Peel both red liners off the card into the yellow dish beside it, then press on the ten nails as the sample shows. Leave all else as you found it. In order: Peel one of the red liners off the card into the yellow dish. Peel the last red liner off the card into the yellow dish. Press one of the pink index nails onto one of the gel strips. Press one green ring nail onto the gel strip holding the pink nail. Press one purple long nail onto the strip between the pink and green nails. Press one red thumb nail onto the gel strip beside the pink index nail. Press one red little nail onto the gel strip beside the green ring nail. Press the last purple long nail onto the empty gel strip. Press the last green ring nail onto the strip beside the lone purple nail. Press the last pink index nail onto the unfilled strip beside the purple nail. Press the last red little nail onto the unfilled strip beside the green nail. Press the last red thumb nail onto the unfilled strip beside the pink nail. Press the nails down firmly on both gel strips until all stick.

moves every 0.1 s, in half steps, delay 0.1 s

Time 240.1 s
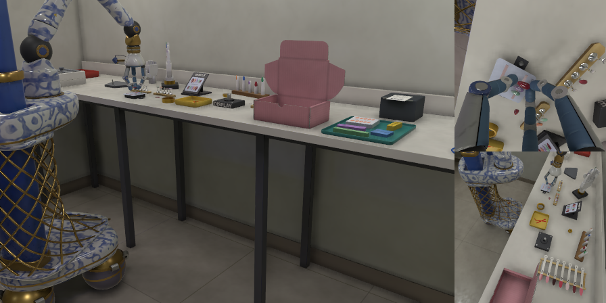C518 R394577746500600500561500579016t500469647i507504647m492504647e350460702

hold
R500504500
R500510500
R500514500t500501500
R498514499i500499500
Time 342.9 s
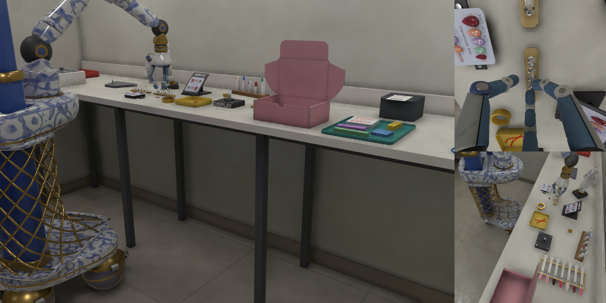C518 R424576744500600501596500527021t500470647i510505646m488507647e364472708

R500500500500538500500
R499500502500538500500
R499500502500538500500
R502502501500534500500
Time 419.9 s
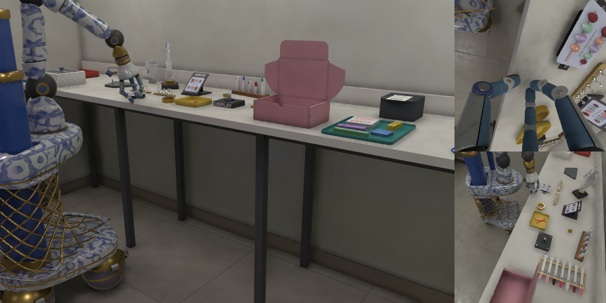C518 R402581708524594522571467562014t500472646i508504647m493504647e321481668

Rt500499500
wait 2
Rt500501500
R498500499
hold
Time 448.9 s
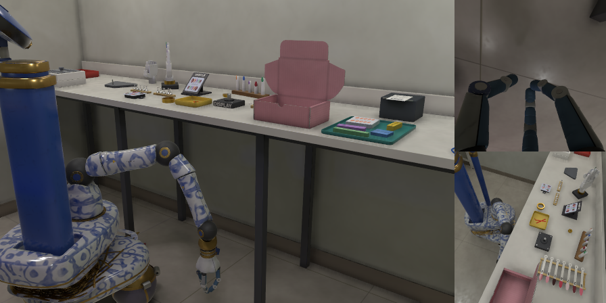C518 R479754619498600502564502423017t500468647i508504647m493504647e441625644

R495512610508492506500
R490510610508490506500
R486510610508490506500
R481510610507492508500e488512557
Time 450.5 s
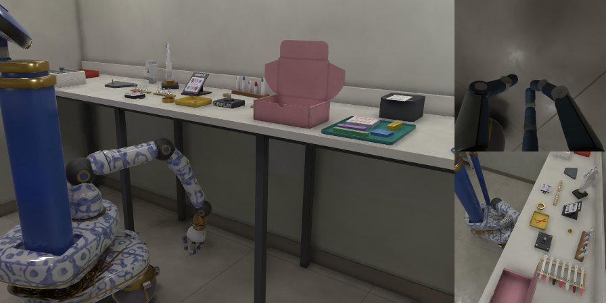C518 R452763700473595519576533444017t500468647i508504647m493504647e429633682

R440510572509494509500
R443510567505494507500
R446510560503494506500
R448510557504494505500
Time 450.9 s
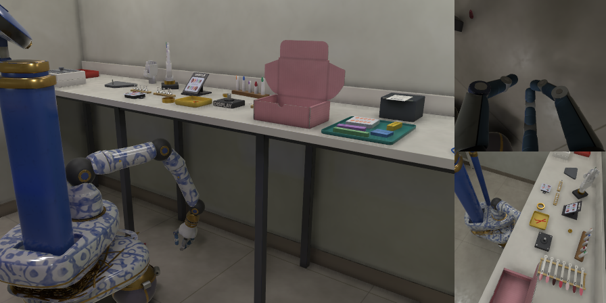C518 R440766715467592521577539449017t500468647i508504647m493504647e425636688

R448510552504496505500
R447508549503498504500
R448508548503498504500
R448508548503498504500
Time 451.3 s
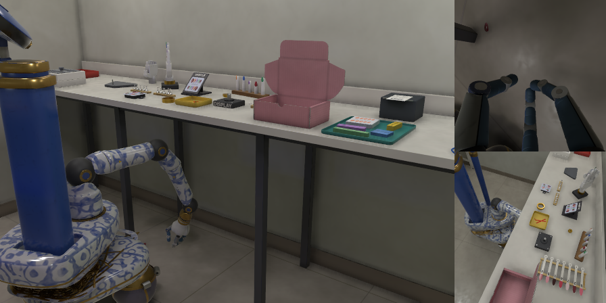C518 R428768726464590522577543452017t500468647i508504647m493504647e421637693

R447510547503498504500
R445510546501496503500
R446510544501496503500
R446508544504498502500
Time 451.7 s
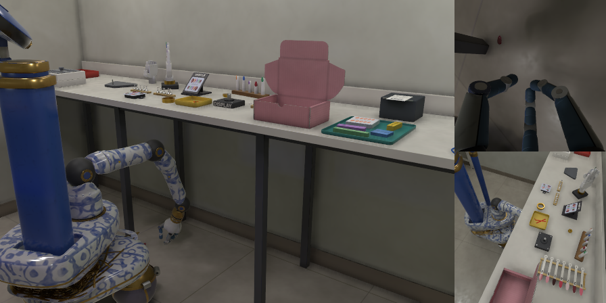C518 R417770736461589522577545454017t500468647i508504647m493504647e416640699

R444508543504498502500
R444510543503498504500
R444510543503496504500
R444510543
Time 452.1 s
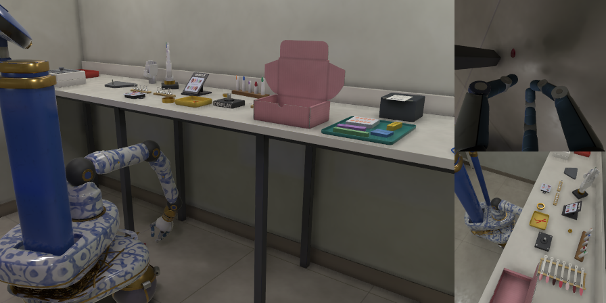C518 R405772745459588523577547457017t500468647i508504647m493504647e410643703

R446508544501498503500
R451508538503498504500
R460506529
R474504520502498501500
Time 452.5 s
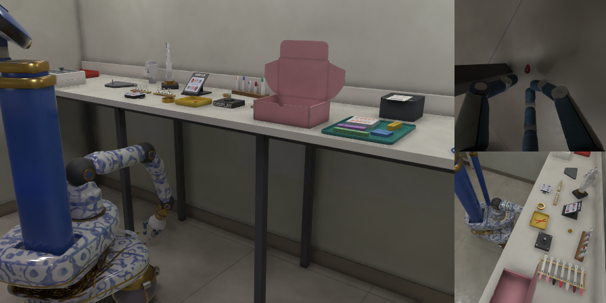C518 R394774753456587523576549459017t500468647i508504647m493504647e405646707

R485502512
R495502506
R496500503
hold
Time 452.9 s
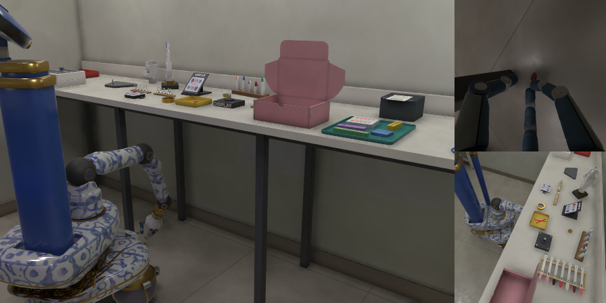C518 R391774756456587523577550459017t500468647i508504647m493504647e403647708

hold
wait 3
R494506503
R486512509
R480516512
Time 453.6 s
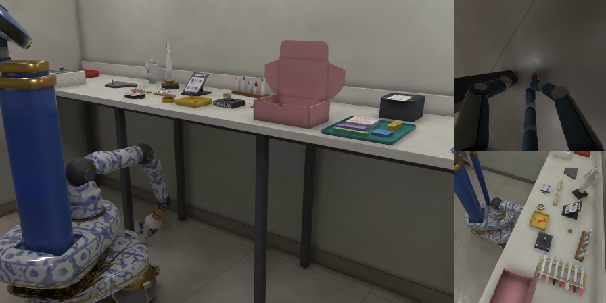C518 R390775756456587523577550459017t500468647i508504647m493504647e402648708

R477518513
R477520515
R477522513
R483518511
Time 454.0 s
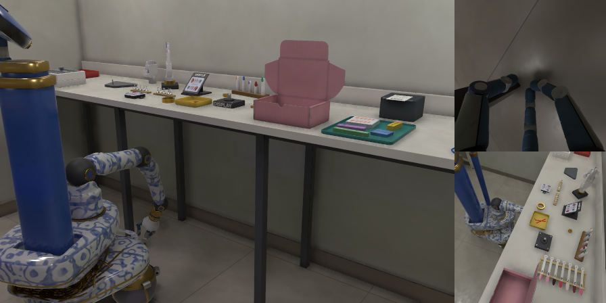C518 R385779759456587523577550459017t500468647i508504647m493504647e399653710

R488516505
R494514503
R496516500
R497512501
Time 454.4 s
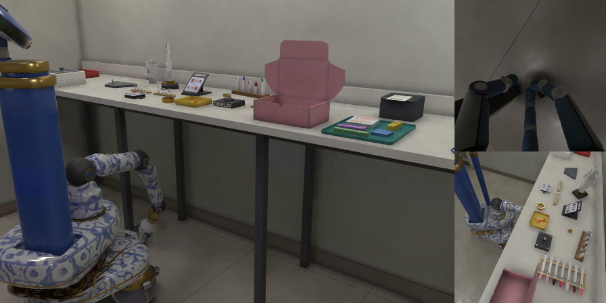C518 R383783760456587523577550459017t500468647i508504647m493504647e397656710

R500506500
R503502499
R506500497
R510500494500502500500
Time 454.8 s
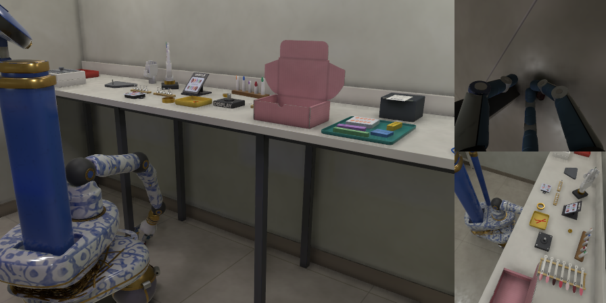C518 R383784760456587523577550459017t500468647i508504647m493504647e398657710

R513500493
R515500492500504500500
R516500490
R516500490500502500500
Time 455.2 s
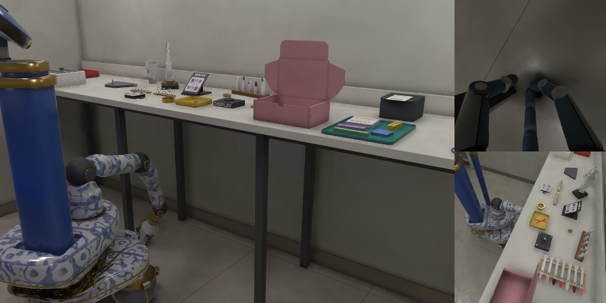C518 R386784758457587524576550457017t500468647i507504647m493504647e400657708

R514500491500502500500
R510498494
R505498498i499501499
hold
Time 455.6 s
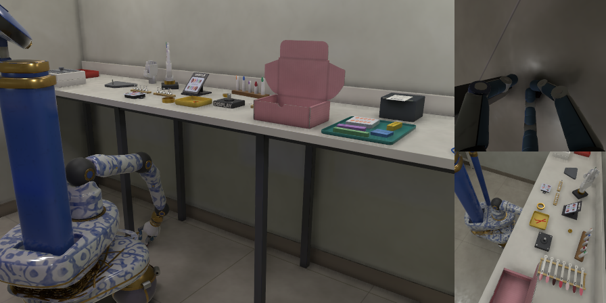C518 R388784757457587525575550457017t500468647i507504647m493504647e401656708

R502500501
hold
hold
hold
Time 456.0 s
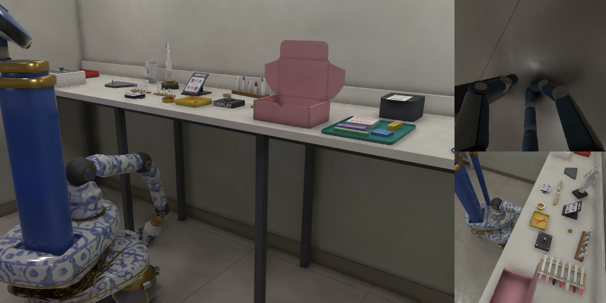C518 R389784757457587525575550457017t500468647i507504646m493504647e401657708

R502500496500502500500
R505500496
R510500494500502500500
R514500491500504500500
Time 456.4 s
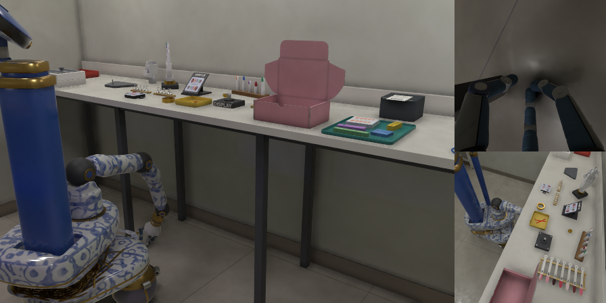C518 R389784756457587525575550456017t500468647i507504646m493504647e402656707

R517498489500506500500
R518498487500506500500
R519500485500506500500
R518500487500506500500
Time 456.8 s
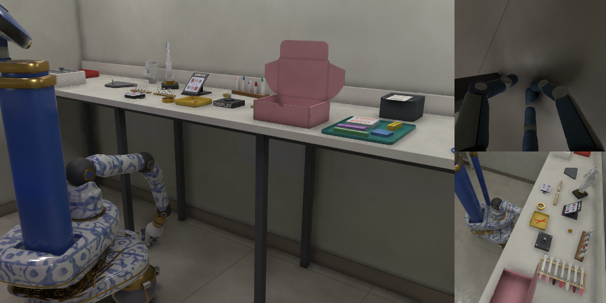C518 R393784754458587527573550453017t500468647i507504646m493504647e406656705

R519500485500508500500
R518498487500510500500
R516498486500508500500
R513500489500506500500
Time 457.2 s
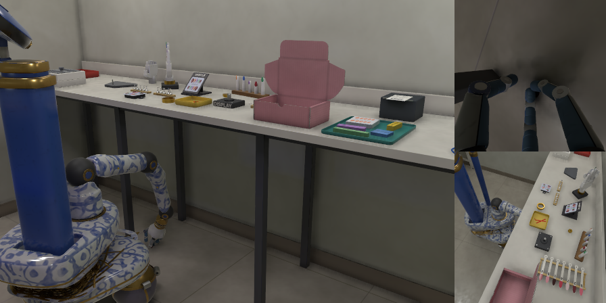C518 R397784751460587530570550449017t500468647i507504646m493504647e409654703

R509500491500506500500
R505500496
R500500500
R499500502
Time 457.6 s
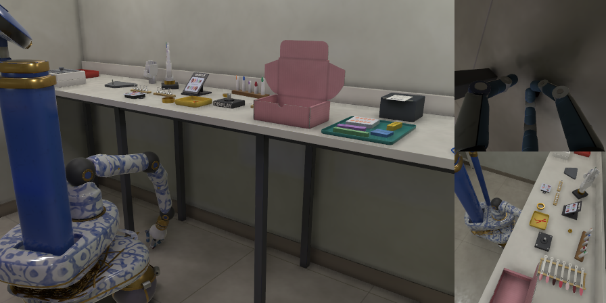C518 R399784750461587531568550447017t500468647i507504646m493504647e411654701

R495498504
R494496503
R493492505498500499500
R493488505497500496500
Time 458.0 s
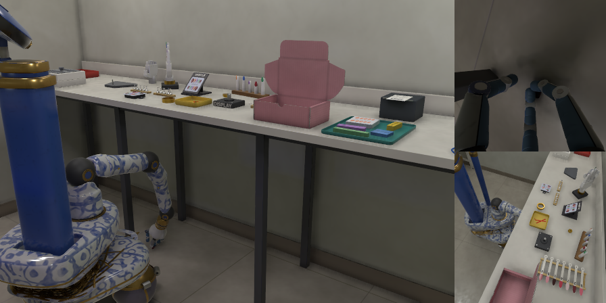C518 R398783750461587531568550447017t500468647i507504646m493504647e410653702

R496480503491500486500
R503476499482500477500
R511478492478500473500i500499500
R518486487476500472500
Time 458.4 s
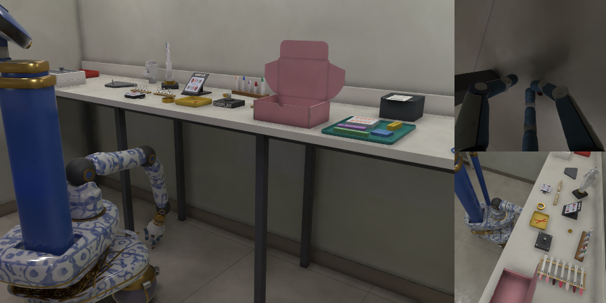C518 R398780750471593523573537443017t500468647i507505646m493504647e401645709

R523492485476500472500
R524496483478500473500i499500500
R520498488484500478500
R514500491489500486500
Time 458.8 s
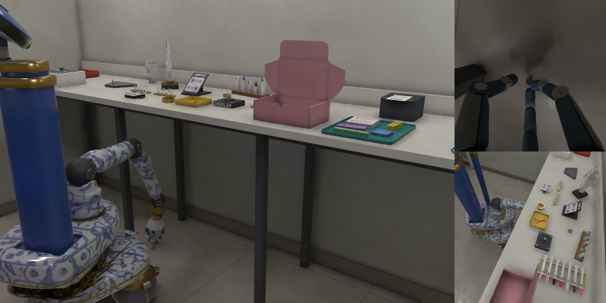C518 R403778747489599508578514439017t500468647i508504647m493504647e386642716

R507500495494500490500
R504500497
hold
hold
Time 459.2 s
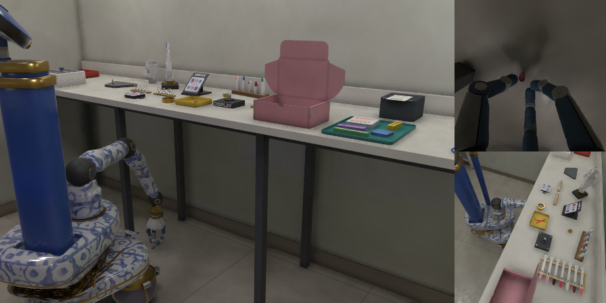C518 R404779746494600505579507438017t500468647i507504647m493504647e382643718

hold
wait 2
R491502504503496506500
R482504509509494514500
R476506512514492521500
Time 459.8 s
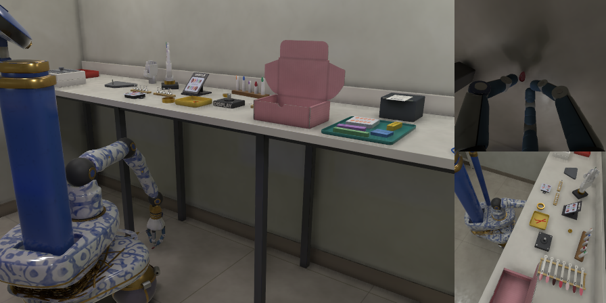C518 R403779746492599506579510440017t500468647i507504647m493504647e385643717

R473506518518490523500
R475510518516492522500
R479514514512498515500
R487516507506500510500
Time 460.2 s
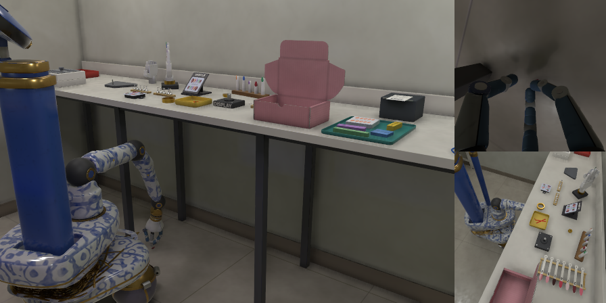C518 R397781750477596515580528446017t500468647i507504647m493504647e396646712

R495514504
R497512501
R499508502
R503504499
